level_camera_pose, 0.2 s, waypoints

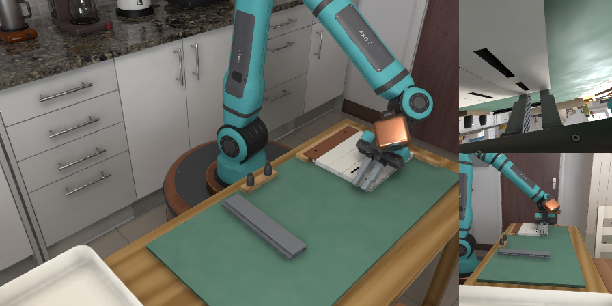R 306 607 790, -56 63 -54, 69 0 -72, 14. Camera 1377, 0 55 84, 100 1 0
R577652448444563446569500428014

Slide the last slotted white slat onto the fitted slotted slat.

R577652448444563447569500428014
